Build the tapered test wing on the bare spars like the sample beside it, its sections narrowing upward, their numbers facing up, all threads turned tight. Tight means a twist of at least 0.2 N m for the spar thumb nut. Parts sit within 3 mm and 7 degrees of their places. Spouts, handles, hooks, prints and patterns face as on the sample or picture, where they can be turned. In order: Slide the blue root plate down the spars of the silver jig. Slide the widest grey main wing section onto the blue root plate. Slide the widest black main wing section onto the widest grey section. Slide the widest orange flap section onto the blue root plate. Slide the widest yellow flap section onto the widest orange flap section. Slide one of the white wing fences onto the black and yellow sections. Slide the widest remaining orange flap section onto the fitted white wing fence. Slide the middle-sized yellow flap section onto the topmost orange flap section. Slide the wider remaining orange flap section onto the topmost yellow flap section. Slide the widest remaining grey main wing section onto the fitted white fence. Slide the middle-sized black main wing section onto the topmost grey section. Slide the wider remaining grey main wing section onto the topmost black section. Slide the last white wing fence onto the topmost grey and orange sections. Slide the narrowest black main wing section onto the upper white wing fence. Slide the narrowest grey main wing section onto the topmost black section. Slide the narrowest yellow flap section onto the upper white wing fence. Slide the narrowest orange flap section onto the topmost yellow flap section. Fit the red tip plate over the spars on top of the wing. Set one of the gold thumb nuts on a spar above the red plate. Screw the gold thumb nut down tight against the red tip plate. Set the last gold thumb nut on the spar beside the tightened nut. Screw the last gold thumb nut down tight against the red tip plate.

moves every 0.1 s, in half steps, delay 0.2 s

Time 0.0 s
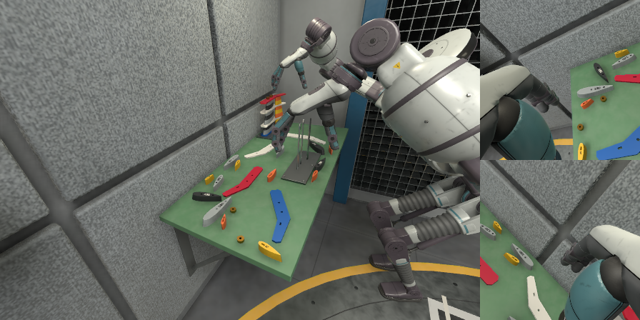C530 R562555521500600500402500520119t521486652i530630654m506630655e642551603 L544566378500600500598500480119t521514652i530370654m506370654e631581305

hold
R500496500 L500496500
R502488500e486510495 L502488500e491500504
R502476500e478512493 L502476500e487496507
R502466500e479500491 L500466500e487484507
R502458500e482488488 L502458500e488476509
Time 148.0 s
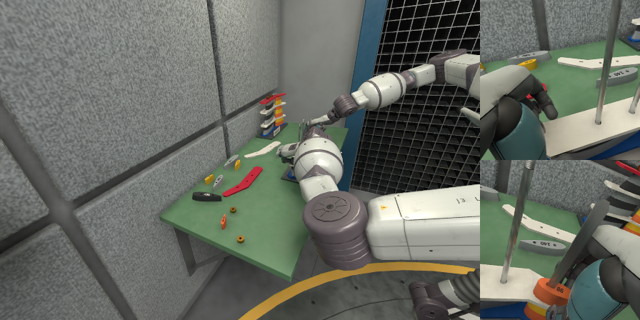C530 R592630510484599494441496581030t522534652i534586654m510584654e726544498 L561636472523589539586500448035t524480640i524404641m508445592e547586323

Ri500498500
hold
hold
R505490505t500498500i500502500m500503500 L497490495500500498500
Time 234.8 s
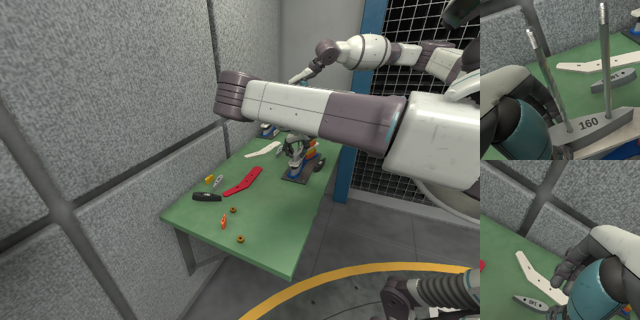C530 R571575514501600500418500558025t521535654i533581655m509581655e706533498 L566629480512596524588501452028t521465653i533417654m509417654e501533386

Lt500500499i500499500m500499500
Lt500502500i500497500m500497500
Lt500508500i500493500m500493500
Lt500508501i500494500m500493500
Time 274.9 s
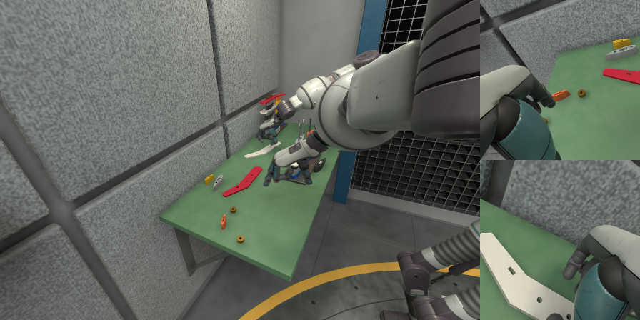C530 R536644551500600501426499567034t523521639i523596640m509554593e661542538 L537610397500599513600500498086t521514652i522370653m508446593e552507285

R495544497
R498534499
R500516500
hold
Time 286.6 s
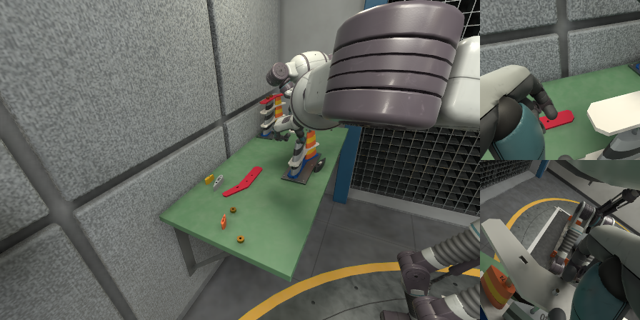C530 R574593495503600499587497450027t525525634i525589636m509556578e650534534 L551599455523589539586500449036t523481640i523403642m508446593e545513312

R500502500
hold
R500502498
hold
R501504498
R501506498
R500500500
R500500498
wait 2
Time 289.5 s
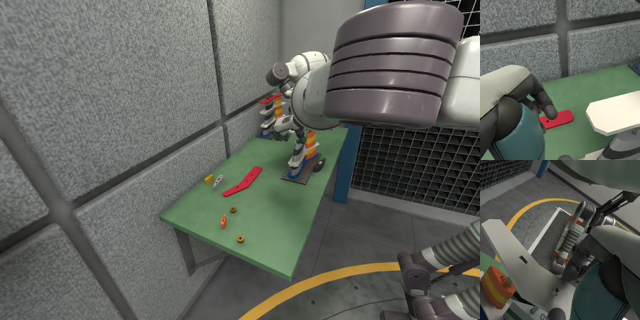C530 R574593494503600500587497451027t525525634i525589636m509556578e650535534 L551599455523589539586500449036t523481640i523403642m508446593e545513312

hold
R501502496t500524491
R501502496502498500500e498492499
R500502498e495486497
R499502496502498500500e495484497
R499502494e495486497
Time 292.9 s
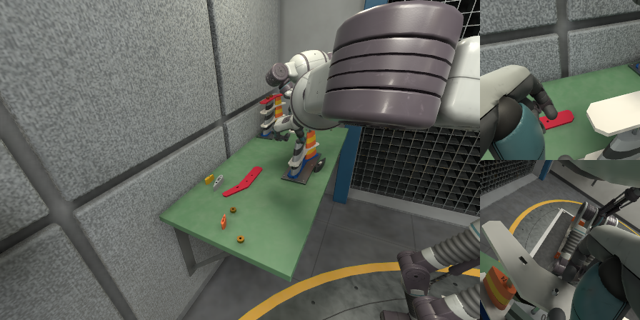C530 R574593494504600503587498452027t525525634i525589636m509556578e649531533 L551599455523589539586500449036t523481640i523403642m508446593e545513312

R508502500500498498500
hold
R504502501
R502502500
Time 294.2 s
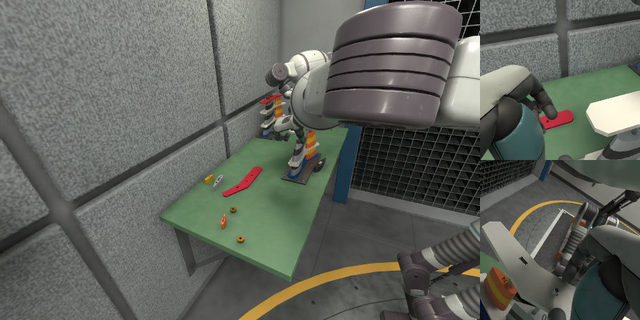C530 R574593494505600503587497452027t525525634i525589636m509556578e648531533 L551599456523589539586500449036t523481640i523403642m508446593e545513312

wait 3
R500500498
R500500498502500500500e495488497
Re497478497
R502500500
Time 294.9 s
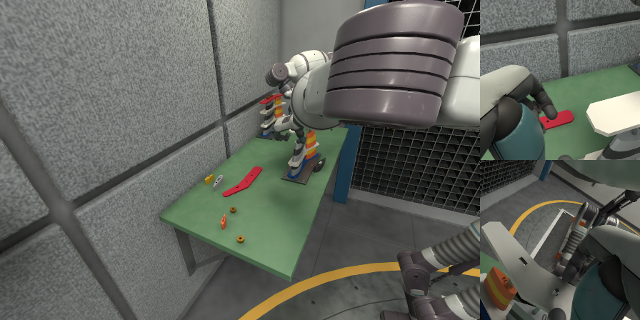C530 R574593494505600504587497452027t525525634i525589636m509556578e648532533 L551599455523589539586500449036t523481640i523403642m508446593e545513312

hold
R500500502
hold
R500500502
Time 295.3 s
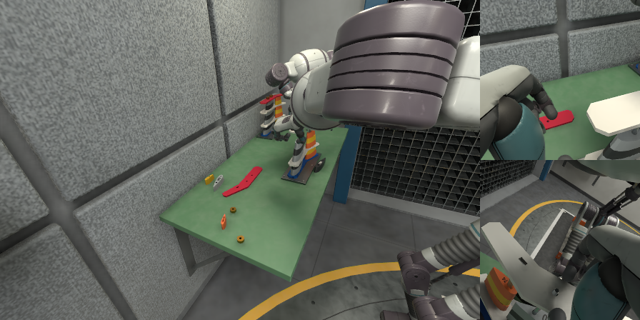C530 R574593494505600504587498451027t524525634i525589636m509556578e648529533 L551599455523589539586500449036t523481640i523403642m508446593e545513312

R500500500
R498500500
R498500499
Re498494499
R500500498500498500500
R501500498
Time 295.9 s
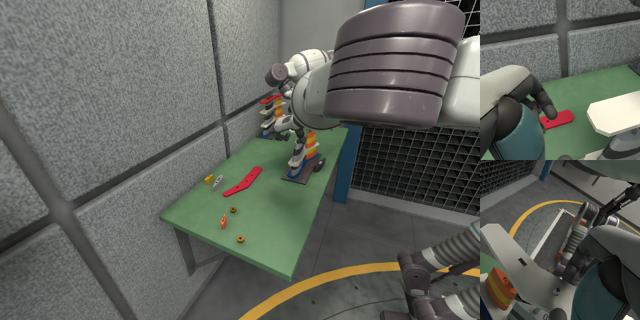C530 R574593495505600504587498451027t524525634i525589636m509556578e648529533 L551599455523589539586500449036t523481640i523403642m508446593e545513312

R501502498
R501506498
R501510498
R500512498
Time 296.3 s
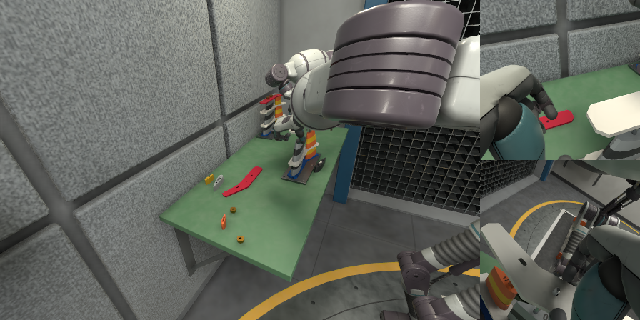C530 R574593495505600504588498452027t524525634i525589636m509556578e648528533 L551599455523589539586500449036t523481640i523403642m508446593e545513312

R500512498
R500512500
R500508500
hold
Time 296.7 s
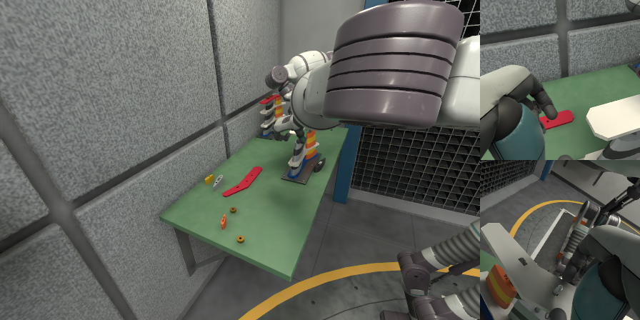C530 R574596495505600504588498452027t524525634i525589636m509556578e648529533 L551599455523589539586500449036t523481640i523403642m508446593e545513312

hold
L503498503
L507496511
L514492521
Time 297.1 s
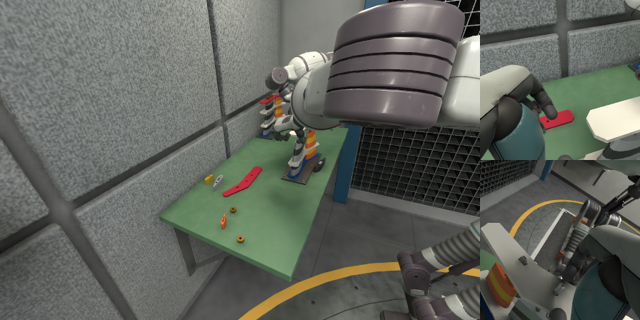C530 R574597495505600504588498452027t524525634i525589636m509556578e648530533 L551599455523589539586500449036t523481640i523403642m508446593e545513312

L518488530
L522490538e500494539
L525496539e501492543
L525500541500502500500
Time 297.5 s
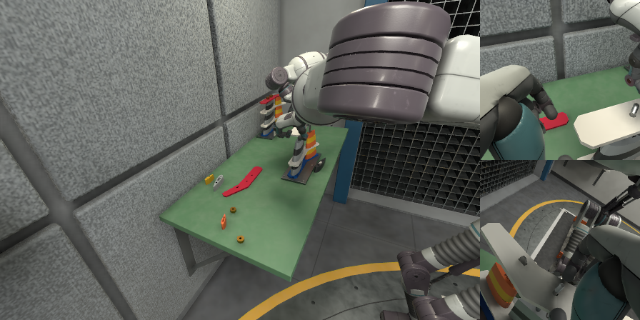C530 R574597495505600504588498452027t524525634i525589636m509556578e648530533 L554597460523589539586500449036t523481640i523403642m508446593e545513316

L525500539
L519500532
L514498523
L507498513
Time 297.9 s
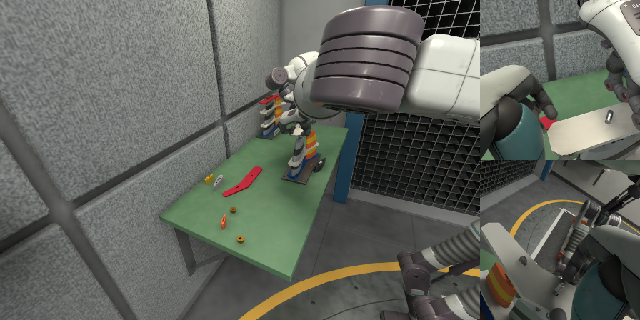C530 R574597495505600504588498452027t524525634i525589636m509556578e647530533 L559597469524589539586500448036t523481640i523403642m508446593e545513325

L503500505
L500500502
hold
Lt501498497i501502497
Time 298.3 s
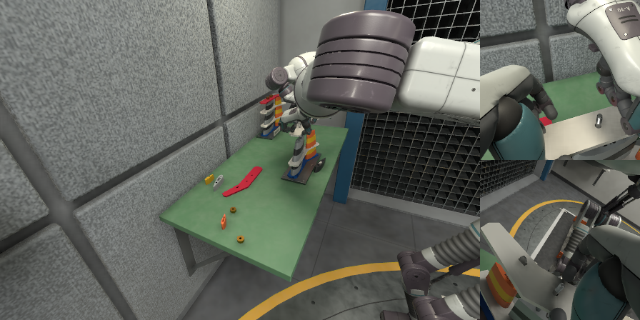C530 R574597495505600504588498452027t524525634i525589636m509556578e648530533 L561597472523589539586500448036t523481640i523403642m508446593e545513329

Lt502495493i502505493
Lt501495493
Lt501496496i501504496
Lt500497499i500504499
L500500500t499502503i500505500
Lt499502502i500505500e501490504
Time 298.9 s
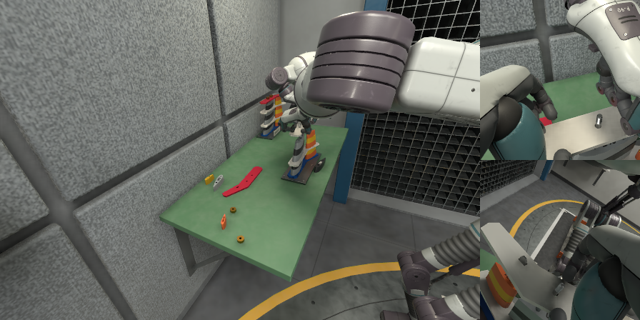C530 R574597495505600504588498452027t524525634i525589636m509556578e648530533 L561597472523589539586500448029t524476634i525408635m508446593e545513329

Li501505500
Li500505500
Li501505500
Li500505500
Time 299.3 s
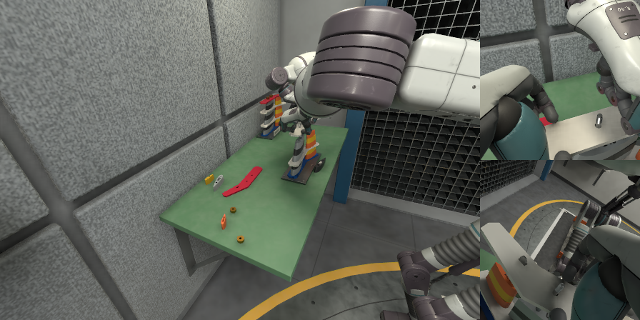C530 R574597495505600504588498452027t524525634i525589636m509556578e648530533 L561597472523589539586500448027t523477636i525414635m508446593e545512329

Li501505500
Li500505500
Li501505500
Li500505500
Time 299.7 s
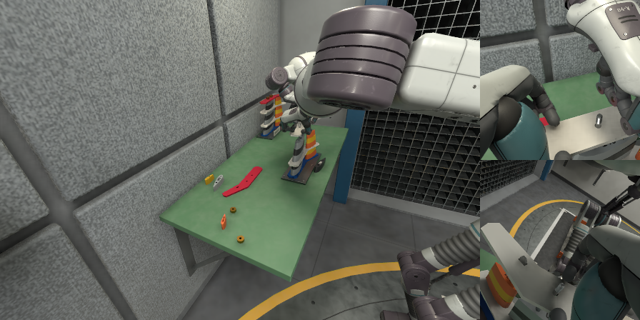C530 R574597495505600504588498452027t524525634i525589636m509556578e648530533 L561597472523589539586500448024t523477636i526420635m508446593e545512329

Li500505500
Li500505500
Li500505500
Li500505500
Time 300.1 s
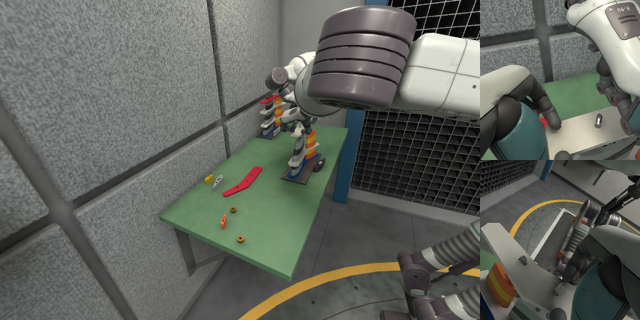C530 R574597495505600504588498452027t524525634i525589636m509556578e648530533 L561597472523589539586500448021t523477636i527426636m508446593e545512329

Li500505500
Lt500499499i500501499
Lt501495497i501503498m500500498
Lt500497498i500502500m501500500
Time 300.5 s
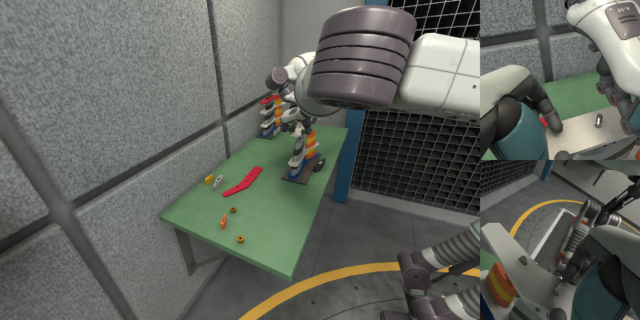C530 R574597495505600504588498452027t524525634i525589636m509556578e648530533 L561597472523589539586500448018t523477636i527432636m508446593e545512329

Lt501500500i500500501m500500501
Lt500498500i500501499m500500499
Lt500494499i501505496m500500496
Lt501491498i502507495
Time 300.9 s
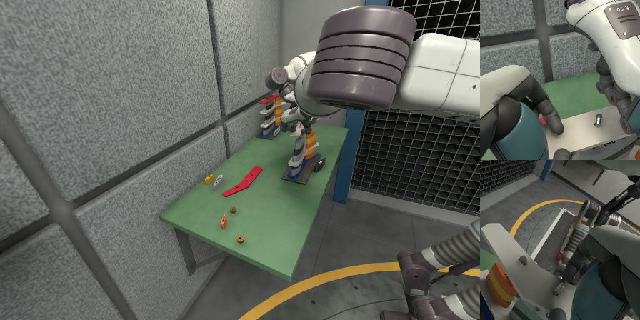C530 R574597495505600504587498452027t524525634i525589636m509556578e648530533 L561597472523589539586500448016t524475634i528434635m509446593e545512329

Lm500500496
Lt501491496i501507498m500500496
Lt501491496m500500496
Lt501490496i501506499m500500496
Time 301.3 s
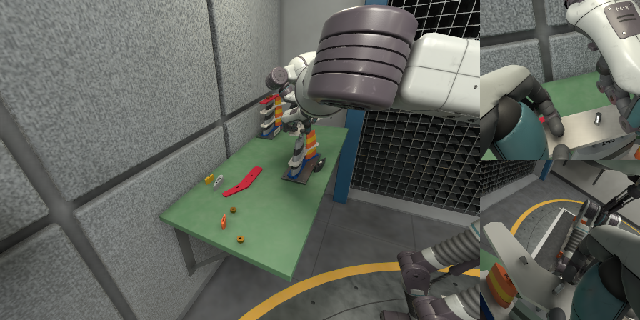C530 R574597495505600504587498451027t525525634i525589636m509556578e648530533 L561597471524589539586500448006t524470634i530440631m509446588e545512329

Lm500500496
L491500506m500500496
Lm500500496
Rt497524490i505476489 Lm500499497
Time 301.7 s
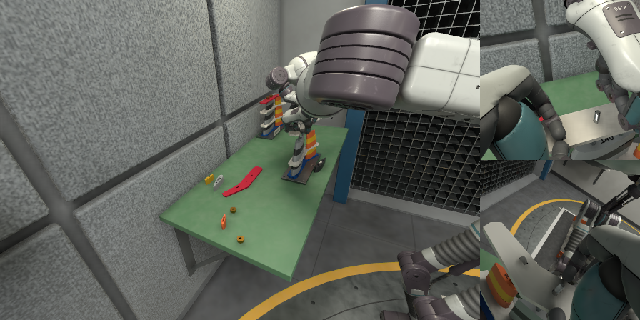C530 R574597495505600504587498451027t525525634i525589636m509556578e648530533 L562597471524589539585500448000t525465635i530446630m509446583e545512329

hold
Lm500499499
hold
hold
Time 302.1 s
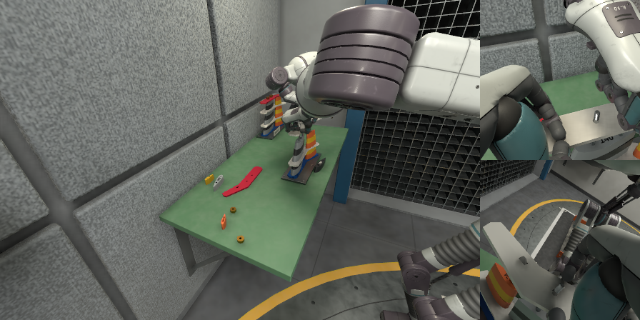C530 R574596495505600504587498451027t525525635i526589636m509556578e648530533 L562597471524589539585500448000t525465635i530446630m509445579e545512329

L498502500500500500500
hold
Lt499490495
hold
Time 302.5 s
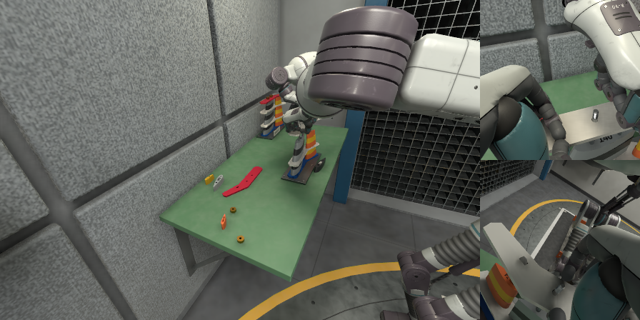C530 R574597495505600504587498451027t525525634i526589637m509556578e648530533 L563597471524589539585500448000t526463634i530446630m509444579e545513329

L500500500
Lt500490495
hold
hold
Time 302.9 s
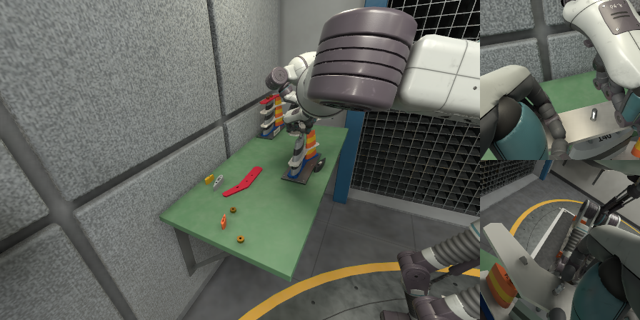C530 R574597495505600504587498451027t525525634i526589637m509556578e648530533 L563597471524589539585500448000t525462634i530445630m509444579e545513329

L500500500
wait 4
Lt500493498i500499501
Lt499502502i497485507m500499504
Lt497512506i495473511m500501511
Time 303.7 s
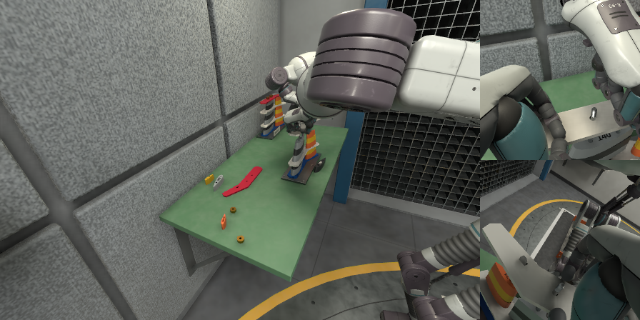C530 R574597495505600504587498451027t524525634i526589637m509556578e648530533 L563597471524589539585500448000t525462633i530445631m509444579e545513329

Lt498516506i494467510m500500510
Lt497515504i496473505m499500508
Lt499510503i497477502m499500505
Lt500505501i498483500
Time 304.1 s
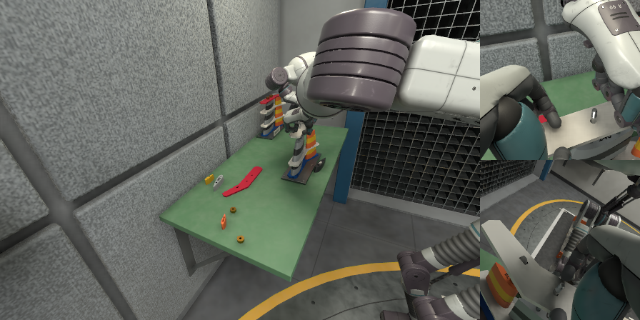C530 R574597495505600504587498451026t523526634i527589637m509556578e648530533 L563597471524589539585500448023t522474639i525416641m509445589e545513329

Lt500502501i498488500m500501502
Li499500500
Rt500523490i502477489 Li501506500
Lt501500500i501507500
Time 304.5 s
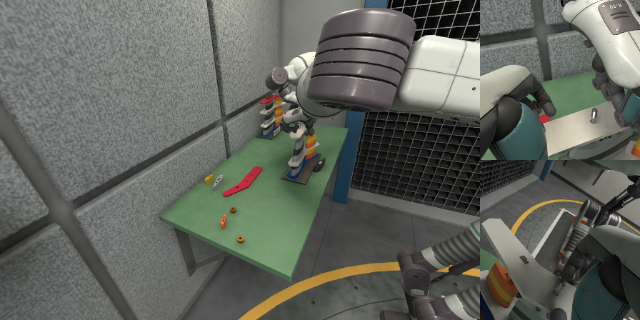C530 R574597495505600504587498451026t523526634i527589637m509556578e648530533 L563597471524589539585500448040t522481641i522396642m508445593e545513329

hold
Li500502500
L494500501
L485502506500498500500i500502500
L479506507i500501500
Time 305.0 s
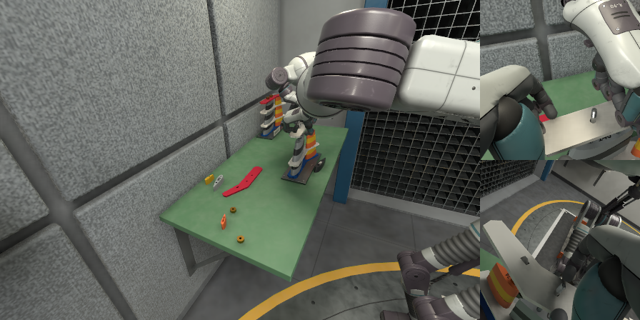C530 R574597495505600504588498452027t522526634i525590637m509556578e648530533 L563597471524589539585500448037t522481641i523402642m508446593e545513329

L483510504500498500500
R499500496 L487510499
hold
L497500497
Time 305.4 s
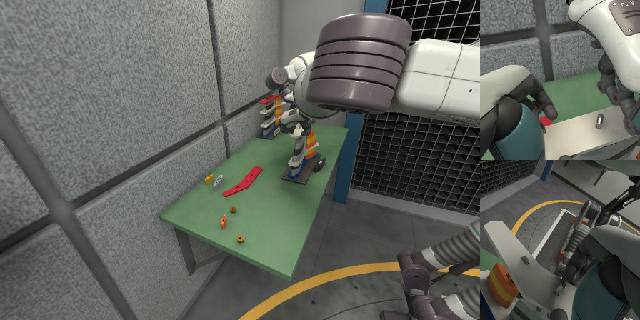C530 R574597495505600504588498452027t523526634i525589637m509556578e648530533 L560599472523589539586500449036t523481641i523404642m508446593e545514330

Li501501498
Li502504493
hold
Li501504496
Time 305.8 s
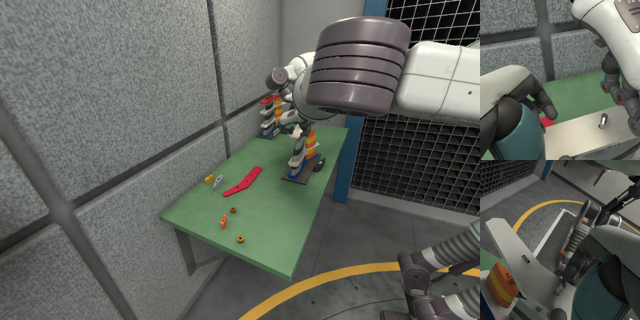C530 R574597495505600504588498452027t523525634i525589636m509556578e648530533 L559599472523589539586500449036t523481641i523405641m508446593e545515329

Li500504499
Li500504500
Li500505500
Rt501523490 Li501505500
Li501505500
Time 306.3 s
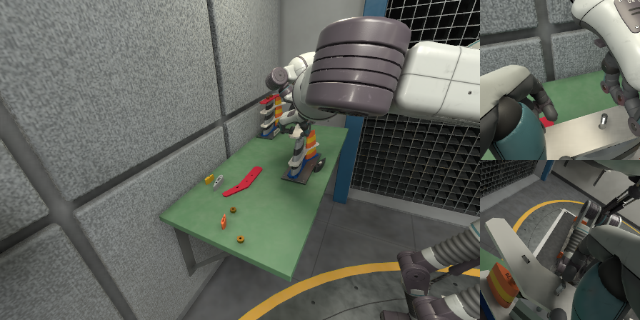C530 R574597495505600504588498452027t523525634i525589636m509556578e648530533 L559599472523589539586500449033t523482641i525411635m508446593e545515329

Li501505500
Lt500498499i500501500
Lt501492496i500503498m500500499
Lt501488496i501506497m500501496
Lt501486496i501510496
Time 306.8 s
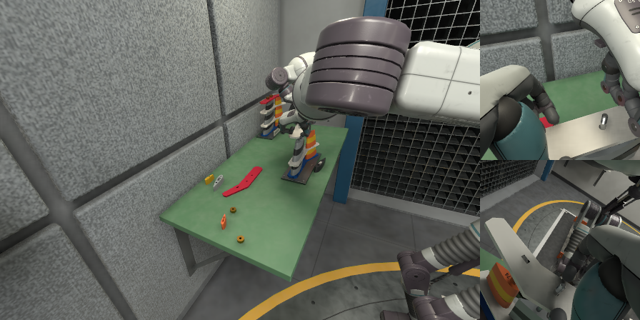C530 R574597495505600504588498452027t524525634i525589636m509556578e648530533 L559599472523589539586500449031t523482641i526416636m508446593e545515329

Lt501490498i501507498m500500496
Lt501491494i501505499m501500496
Lt501490493i500503500m501500496
Lt501490493i500504499m500500496
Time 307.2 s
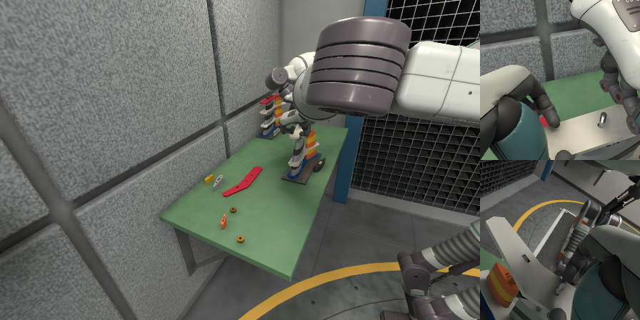C530 R574597495505600504588498452027t524525635i525589636m509556578e647530533 L559599472523589539586500449020t523476638i527424633m508446589e545515329

R500500500 L500500500500500500500t501487494i501506499m500500496
L496500501m500500496
Lm500500496
Lm500499497
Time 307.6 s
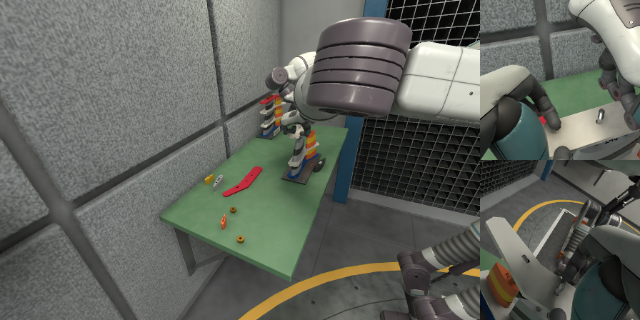C530 R574597495505600504588498452027t524525635i525589636m509556578e647530533 L561600471523589539586500449013t524471635i527428632m509446584e545515329

hold
Lm500498498
hold
hold
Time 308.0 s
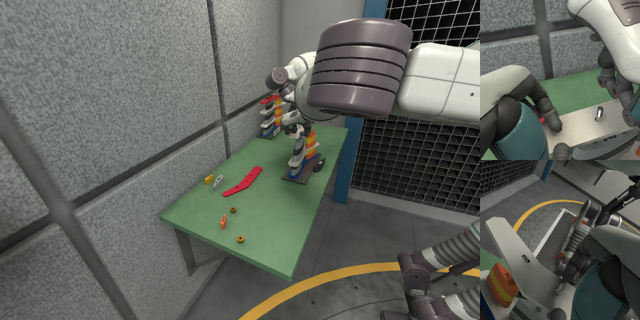C530 R574597495505600504588498452027t524525635i525589636m509556578e647530533 L561600471524589539586499449009t525468636i528432631m509444579e545515329

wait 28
L498502500500500500500
hold
L495500503t500491495i501506500
Lt500490496
Lt500490495
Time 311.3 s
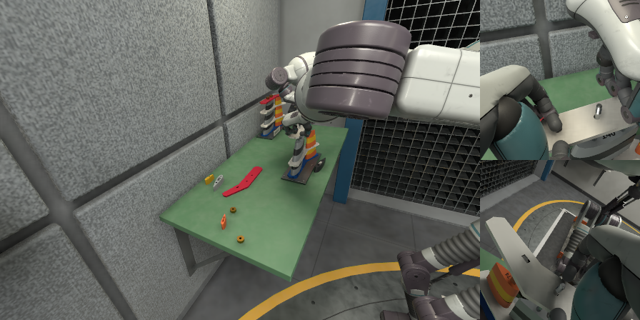C530 R574597495505600504588498452027t524525634i525589636m509556578e647530533 L562600470524589538586499448007t525465634i528432631m509444578e544516329

L498502500
hold
Lt500488495i500505499
hold
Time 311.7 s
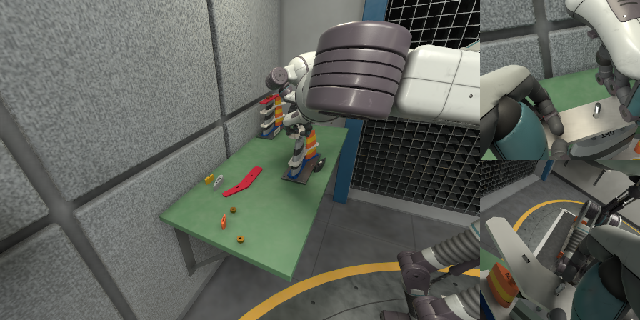C530 R574597495505600504588498452027t524525634i525589636m509556578e647530533 L563600470524589538586499448001t525462633i529438631m509444578e544516329

Lt500489496i500504500
Lt500492498i499497502m500501502
Lt498503503i496482508m500499505
Lt499511505i495469510m500501511
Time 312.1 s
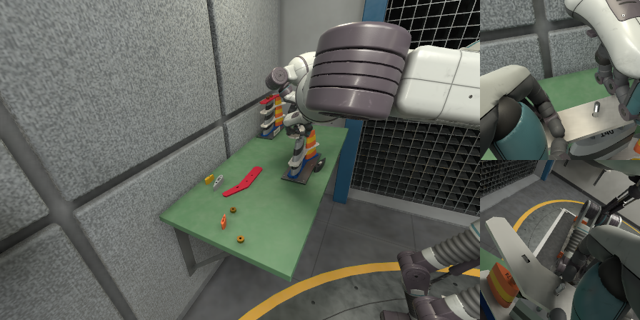C530 R574597495505600504588498452027t524525634i525589636m509556578e647530533 L563600470524589538586499448000t525462633i529442631m509444578e544516329

Lt498515506i495467509m500501512
Lt497515505i496473505
Lt498510503i497480503m500500505
Lt500505501i497485502
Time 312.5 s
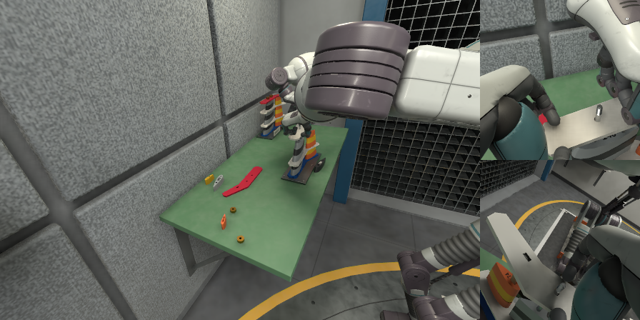C530 R574597495505600504588498452027t524525634i525589636m509556578e648530533 L562600471524589539586500449024t523474639i525413640m509445590e544516329

Li498489501
L500502502i500501500
Li501506500
Li501507500
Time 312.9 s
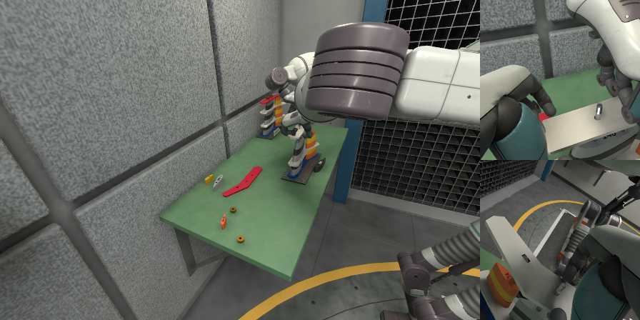C530 R574597495505600504588497452027t524526634i525589636m509556578e648530533 L562601471524589539586499449040t522481641i522395643m509445593e544516329

hold
Li500503500
R498500500498500500500 L495498503i500502499
R500500500497500503500 L486494508i500502499
